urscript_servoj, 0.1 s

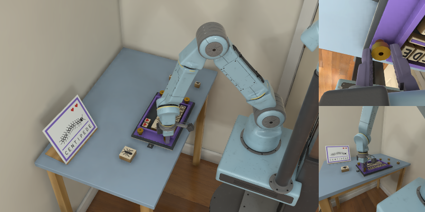R joints -20 32 5 129 -14 22 -4, 412 162 50, 0 0 -100, 52 -85 0, 25. Torso joints 461. Base. Camera 35 1140 1331, 27 -64 -72, -92 -39 0
servoj([-0.3529, 0.5589, 0.0950, 2.2575, -0.2503, 0.3811, -0.0683])
rq_move(165)
set_torso([0.461])
set_base([0.000, 0.000, 0.0000])

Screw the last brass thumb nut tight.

servoj([-0.4567, 0.5699, -0.0351, 2.2298, -0.0688, 0.3972, 0.2516])
rq_move(255)
set_base([0.000, 0.000, -0.0001])
